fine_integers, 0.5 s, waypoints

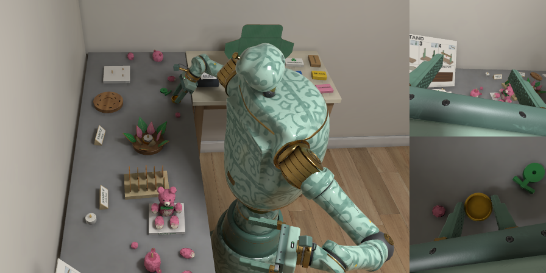R 155 -594 49, 51 -9 -86, -16 -99 0, 45. L 328 424 411, 80 -59 -8, -59 -80 6, 110. Base. Camera 722 939 1363, -31 -65 -69, -93 37 7
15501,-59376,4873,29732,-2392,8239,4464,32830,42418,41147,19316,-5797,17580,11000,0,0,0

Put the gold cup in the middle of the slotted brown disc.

29825,-64122,8272,30077,-2494,7205,3464,32851,42405,41138,19320,-5799,17574,11000,4,7,2
